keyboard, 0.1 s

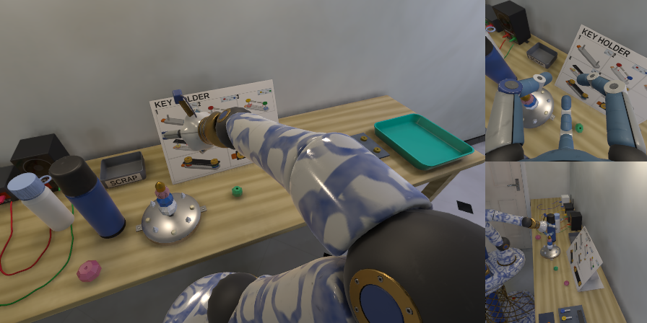R -155 379 492, -58 52 63, 81 25 53, 43, tips 0 -33 146, 24 14 146, -24 14 146. Base. Camera 1563, 0 70 71, 100 0 0

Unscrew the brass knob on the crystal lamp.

> d1 f2 s6 k4 e1 x5 thumb 0 -9 3 index 13 7 5 middle -13 7 5
